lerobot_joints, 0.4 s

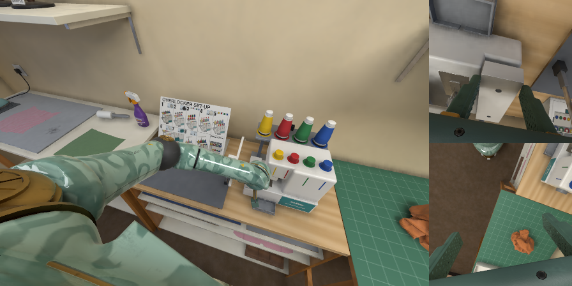R joints 159 55 -119 101 -107 143 -149, 339 -321 659, 1 0 -100, 70 71 0, 110. L joints 59 18 -92 79 54 -82 111, 516 89 117, 45 9 -89, -20 98 0, 54. Torso joints 451. Base. Head 30 45. Camera 104 40 731, 62 35 -70, 50 -87 0
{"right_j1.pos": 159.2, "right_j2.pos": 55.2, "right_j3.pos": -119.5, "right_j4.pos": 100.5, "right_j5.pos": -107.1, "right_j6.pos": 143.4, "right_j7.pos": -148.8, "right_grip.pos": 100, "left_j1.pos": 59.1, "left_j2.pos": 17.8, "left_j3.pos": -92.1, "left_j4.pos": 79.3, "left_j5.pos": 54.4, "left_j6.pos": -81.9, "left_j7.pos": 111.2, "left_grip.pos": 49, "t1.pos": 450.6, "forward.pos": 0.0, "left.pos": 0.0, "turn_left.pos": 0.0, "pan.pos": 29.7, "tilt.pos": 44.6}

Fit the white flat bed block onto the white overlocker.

{"right_j1.pos": 159.2, "right_j2.pos": 55.2, "right_j3.pos": -119.4, "right_j4.pos": 100.6, "right_j5.pos": -107.1, "right_j6.pos": 143.4, "right_j7.pos": -148.7, "right_grip.pos": 100, "left_j1.pos": 59.4, "left_j2.pos": 17.4, "left_j3.pos": -93.5, "left_j4.pos": 78.4, "left_j5.pos": 54.1, "left_j6.pos": -80.9, "left_j7.pos": 111.8, "left_grip.pos": 40, "t1.pos": 450.7, "forward.pos": 0.0, "left.pos": 0.0, "turn_left.pos": 0.0, "pan.pos": 29.7, "tilt.pos": 44.6}
